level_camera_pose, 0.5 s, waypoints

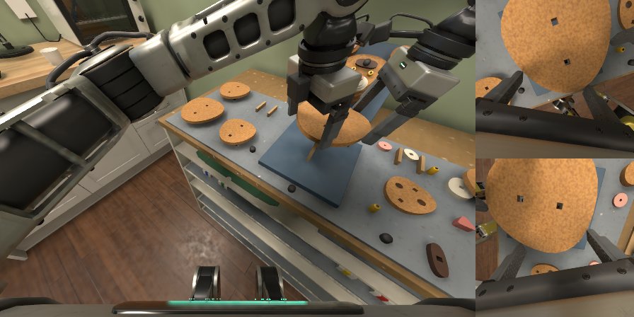R 273 209 282, -18 98 6, 28 0 96, 105. L 146 209 268, 18 98 7, 32 0 -95, 104. Base. Head 0 50. Camera 354, 0 77 64, 100 0 0
R568552320482598506528500596105 L537552317518598507532500405104 B500500500 E500500

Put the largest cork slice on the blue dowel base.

R567555320482598504525500597103 L537556316522597506532499405103
